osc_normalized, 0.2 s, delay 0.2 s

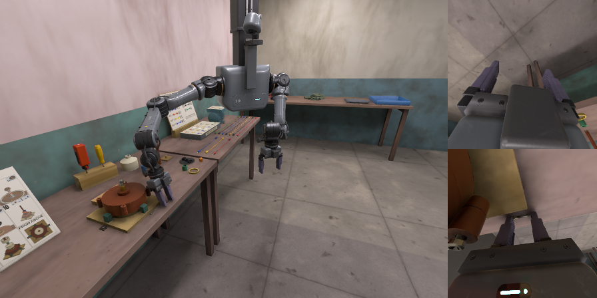R 484 -572 816, 18 19 -97, -72 69 0, 36. L 462 -44 867, 0 0 -100, 7 -100 0, 94. Base. Camera 1300 -553 1374, -88 28 -38, 31 95 -3

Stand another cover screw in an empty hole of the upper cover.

[0.000, 0.000, 0.000, 0.000, 0.000, 0.000, 1.00, 0.000, 0.000, 0.000, 0.000, 0.000, 0.000, -1.00, 0.000, 0.000, 0.000]
